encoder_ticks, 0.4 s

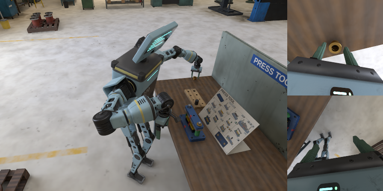R joints 131 73 -101 121 107 -100 49, 345 -350 314, 0 1 -100, 0 -100 -1, 110. L joints 79 83 -103 46 114 -64 -125, 271 786 35, 0 0 -100, -99 -12 0, 57. Torso joints 506. Base. Camera 582 -1029 1087, -37 71 -60, 89 46 0
3535,2874,895,3430,3266,910,2611,110,2950,2988,871,2572,3340,1318,629,57,506,0,0,2048

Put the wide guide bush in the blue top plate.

3535,2874,895,3430,3266,910,2611,110,2950,2987,871,2571,3340,1318,629,28,506,0,0,2048
